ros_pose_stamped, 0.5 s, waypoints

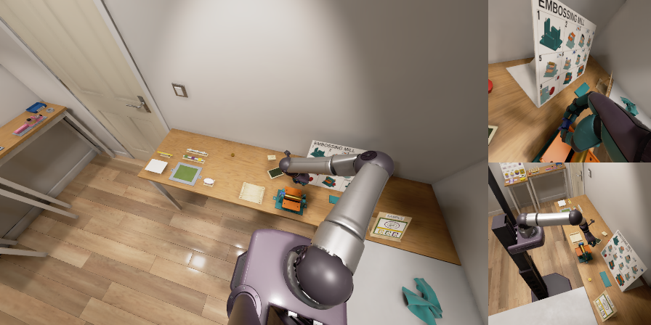R 539 -7 937, 1 0 -100, 31 -95 0, 20, tips 15 30 124, 24 65 125, 6 65 125, -10 43 56, -22 41 51. Base. Camera 10 171 1823, 53 16 -83, 28 -96 0
pose: {position: {x: 0.5388, y: -0.0074, z: 0.9372}, orientation: {x: 0.987, y: 0.159, z: 0.003, w: 0.001}}
gripper: {position: 0.0203}
thumb: {thumb_x: 0.0150, thumb_y: 0.0296, thumb_z: 0.1238}
index: {index_x: 0.0236, index_y: 0.0649, index_z: 0.1252}
middle: {middle_x: 0.0060, middle_y: 0.0649, middle_z: 0.1249}
ring: {ring_x: -0.0096, ring_y: 0.0430, ring_z: 0.0557}
little: {little_x: -0.0218, little_y: 0.0414, little_z: 0.0509}
base: {forward: 0.0000, left: 0.0000, turn_left: 0.000}

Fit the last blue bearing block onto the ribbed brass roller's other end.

pose: {position: {x: 0.5393, y: -0.0058, z: 0.9370}, orientation: {x: 0.987, y: 0.159, z: 0.003, w: 0.002}}
gripper: {position: 0.0052}
thumb: {thumb_x: 0.0160, thumb_y: 0.0436, thumb_z: 0.1198}
index: {index_x: 0.0226, index_y: 0.0560, index_z: 0.1222}
middle: {middle_x: 0.0056, middle_y: 0.0572, middle_z: 0.1220}
ring: {ring_x: -0.0098, ring_y: 0.0432, ring_z: 0.0556}
little: {little_x: -0.0214, little_y: 0.0410, little_z: 0.0518}
base: {forward: -0.0020, left: -0.0092, turn_left: 0.000}
